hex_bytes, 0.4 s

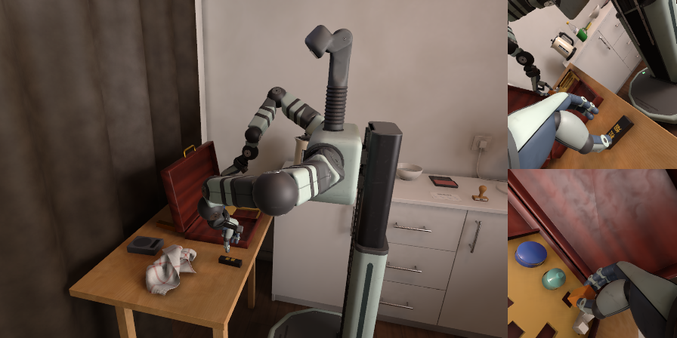R -108 567 1300, 0 100 1, -97 0 24, 18, tips 13 23 104, 19 54 105, 5 53 106, -8 36 47. L -66 564 855, 1 100 1, -34 1 -94, 39, tips 13 -13 105, 20 -65 106, 5 -65 105, -9 -34 55. Base. Camera 637, 0 34 94, 100 -1 0

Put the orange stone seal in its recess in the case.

7FA7F6849800800800F7D8008008008008008008008008008008008008007F77FE800800800855800800800800800800800800800800800800800800800
